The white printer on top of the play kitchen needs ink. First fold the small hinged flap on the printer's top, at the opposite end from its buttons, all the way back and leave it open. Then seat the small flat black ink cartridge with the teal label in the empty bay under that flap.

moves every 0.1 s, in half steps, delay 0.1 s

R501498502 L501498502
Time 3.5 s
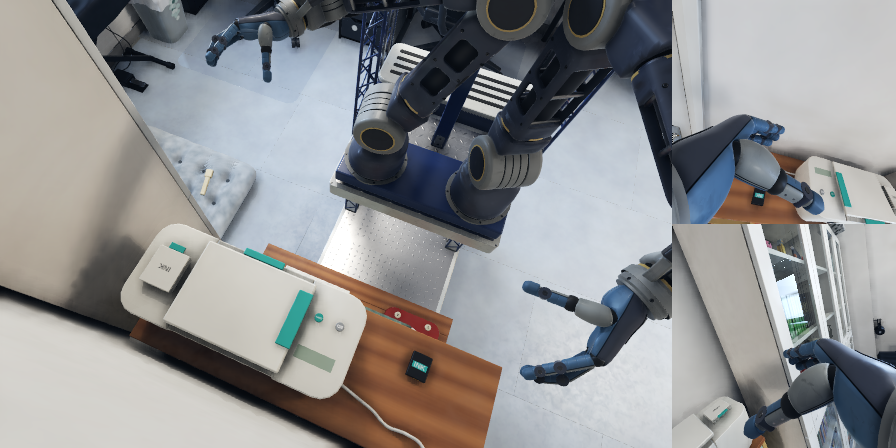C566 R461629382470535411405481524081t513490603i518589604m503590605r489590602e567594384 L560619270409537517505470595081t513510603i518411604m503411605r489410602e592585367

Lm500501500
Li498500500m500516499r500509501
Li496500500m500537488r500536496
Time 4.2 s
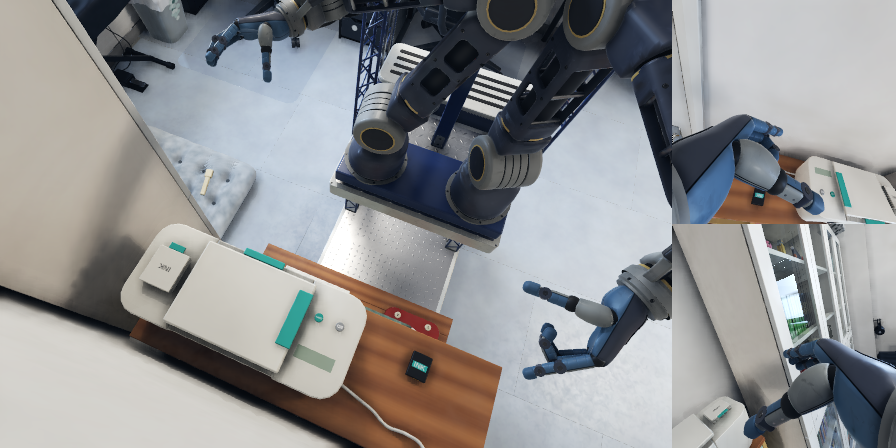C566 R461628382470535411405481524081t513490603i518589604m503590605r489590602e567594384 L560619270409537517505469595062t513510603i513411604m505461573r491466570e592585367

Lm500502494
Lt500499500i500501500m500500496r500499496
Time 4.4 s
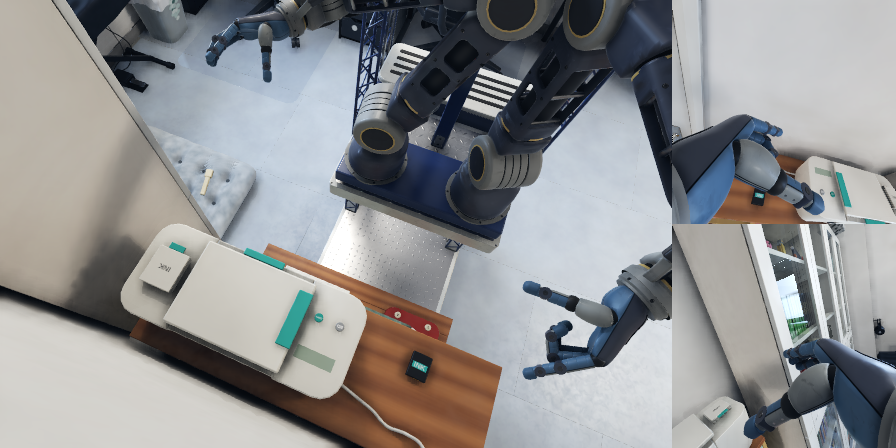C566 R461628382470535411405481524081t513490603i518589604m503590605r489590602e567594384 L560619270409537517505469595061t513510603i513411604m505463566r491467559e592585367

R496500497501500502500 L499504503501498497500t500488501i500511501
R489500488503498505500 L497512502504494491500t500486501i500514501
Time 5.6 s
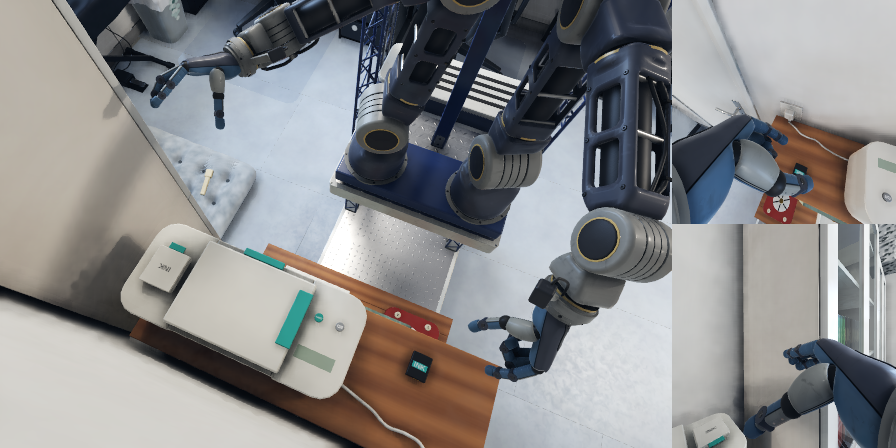C566 R442629356472543414414450504081t513490603i518589604m503590605r489590602e549587390 L553641267435576506461460583034t513492605i513429606m505463562r491466555e590585367

R476516454513490520500 L484544495512482468500
R478518457514490522500 L484544495512482468500
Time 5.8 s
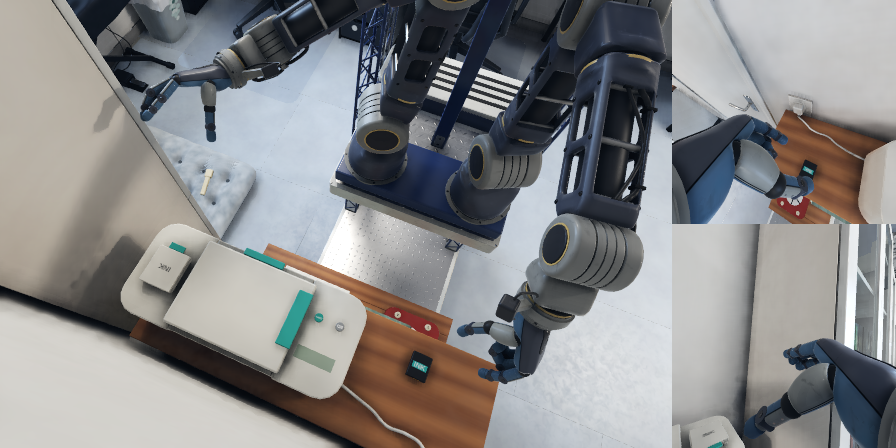C566 R439631350471545415418443498081t513490603i518589604m503590605r489590602e543586391 L552646266444583505451462579035t512493604i513428606m505463563r491466555e589585364

R481522458513490523500 L484546495512482468500
R485524460512490521500 L484546495511482466500
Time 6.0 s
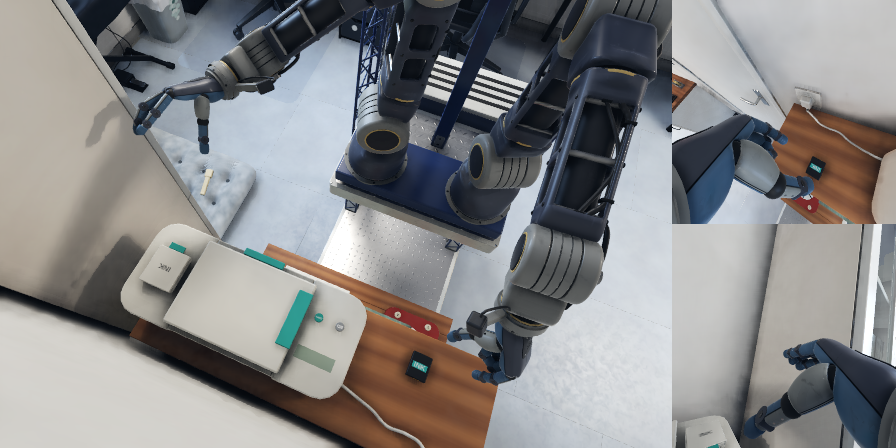C566 R437633346471547417423437492081t513490603i518589604m503590605r489590602e538585391 L550651265454589506442465573035t512493604i513428606m505463563r491466555e589586359

R487524461512490521500 L483546494511482466500
R488526463513490523500 L483544494510482469500
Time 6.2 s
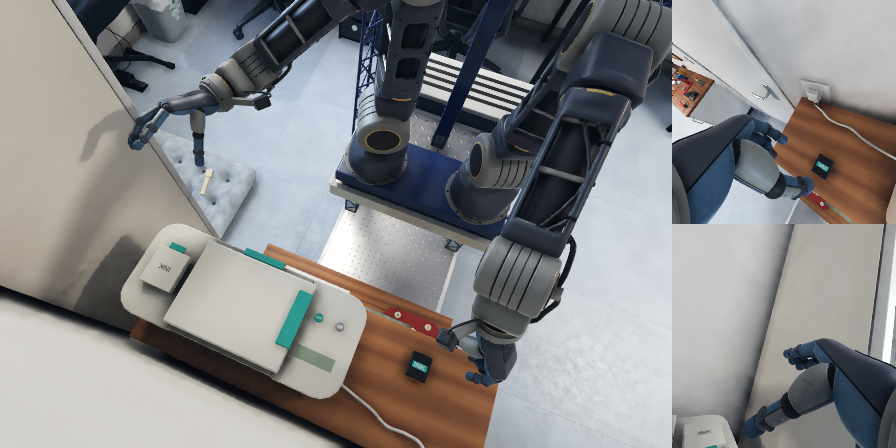C566 R434637340470549418430431484081t513490603i518589604m503590605r489590602e529585392 L548658264468594508431471566035t512493604i513428606m505463563r491466555e587587348

R489528460514490522500 L484546495512482468500
R486530459513490520500 L484548495512482468500
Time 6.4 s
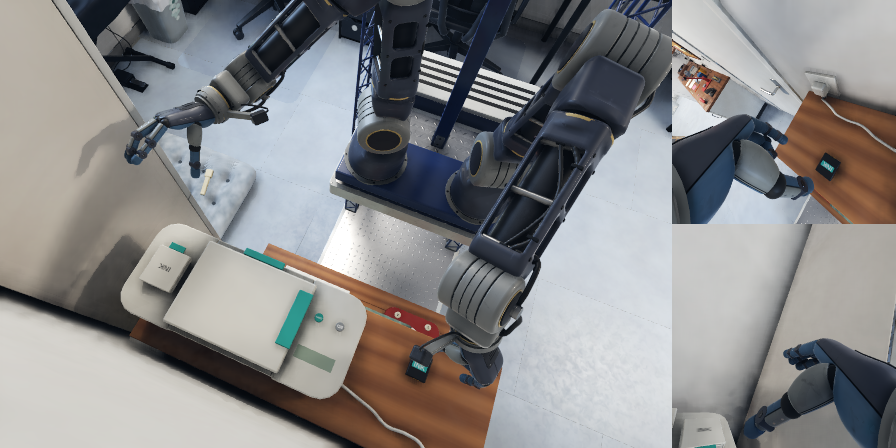C566 R433639337469550419435427480081t513490603i518589604m503590605r489590602e526585392 L547662264475597509425475562035t512493604i513428606m505463563r491466555e585588345

R485534458511490519500 L485556497512482468500
R484540456511492519500 L486566499512482468500
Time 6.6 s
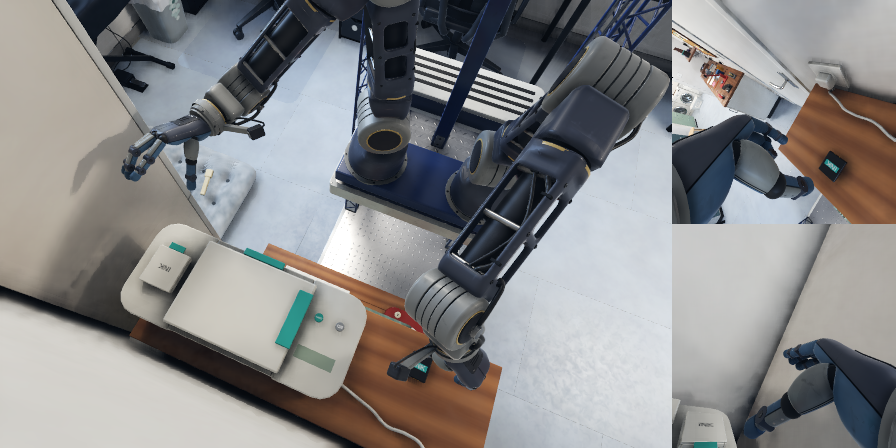C566 R432643332469552420441424474081t513490603i518589604m503590605r489590602e520586391 L545667263486598512419482556035t512493604i513428606m505463563r491466555e582591336

R486542459508494514500 L489576501510482469500
R488542466504496507500 L496584505509484472500
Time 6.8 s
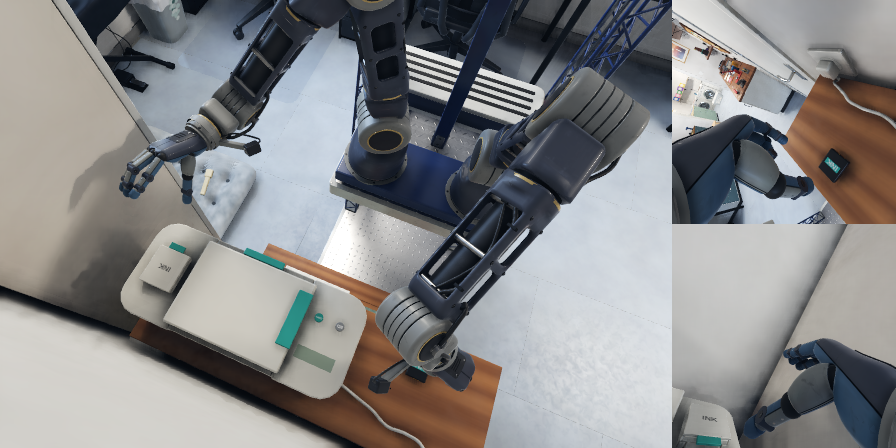C566 R430648327467552421447421469081t513490603i518589604m503590605r489590602e513587391 L544675263497599516414490549035t512493604i513428606m505463563r491466555e577595328

R491536475502498503500e449514499 L499576507509488479500
R494524485 L502558508506492485500
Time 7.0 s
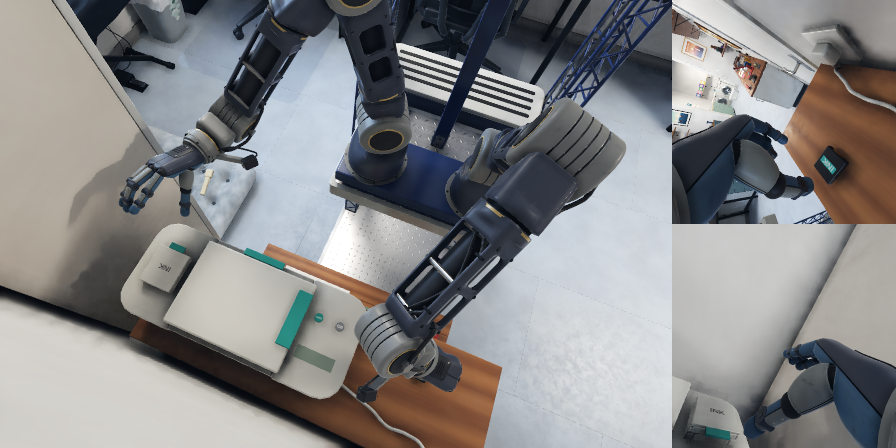C566 R429652323467553422449420468081t513490603i518589604m503590605r489590602e506588390 L544684263506598520410497544035t512493604i513428606m505463563r491466555e572600321

R497512495 L504532507
R501504497 L502512503
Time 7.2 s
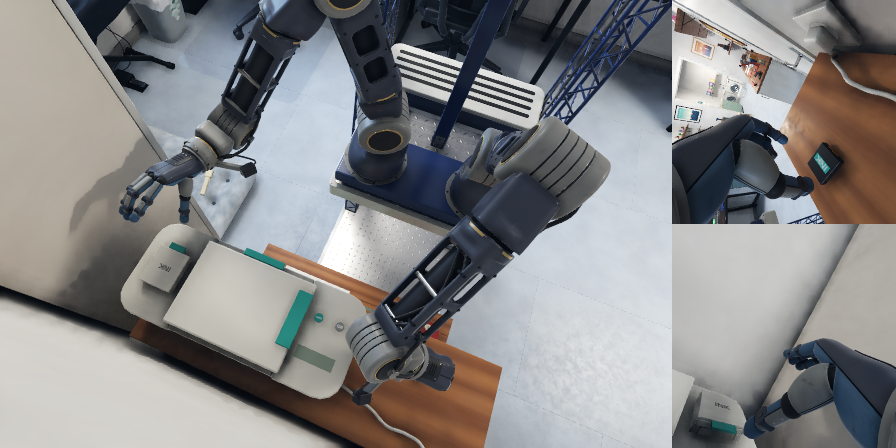C566 R428655322467553422449420467081t513490603i518589604m503590605r489590602e502590390 L544690264510597522409500542035t512493604i513428606m505463563r491466555e568604317

L501500502500500500500
L501498502
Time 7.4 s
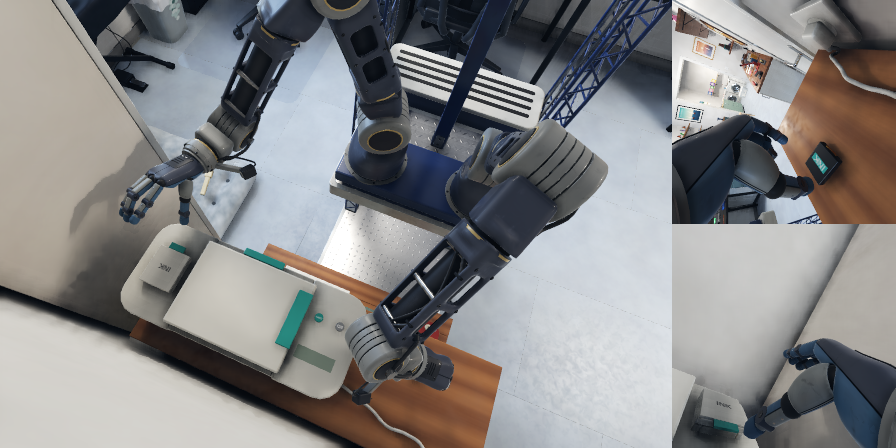C566 R428655321467553422449420467081t513490603i518589604m503590605r489590602e501590390 L544690264510597522409500542035t512493604i513428606m505463563r491466555e568604317

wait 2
R502498503
R503496505 L502496503e507500496
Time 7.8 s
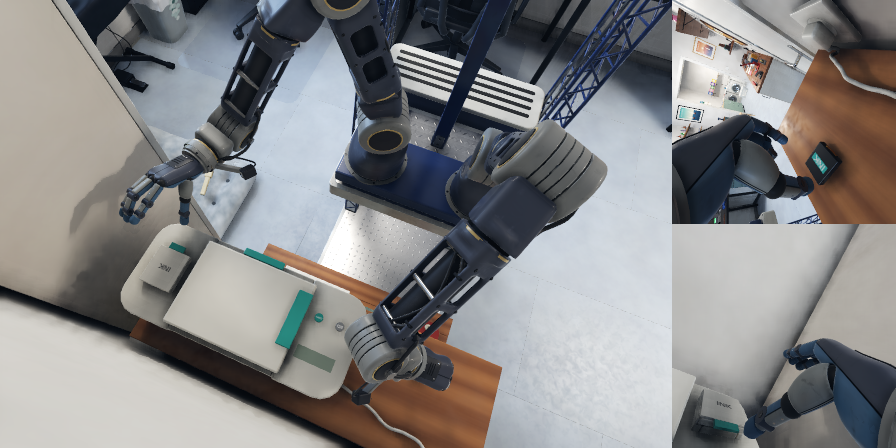C566 R428655321467553422449420467081t513490603i518589604m503590605r489590602e501590390 L544690264510597522409500542035t512493604i513428606m505463563r491466555e568604316

hold
L504498503
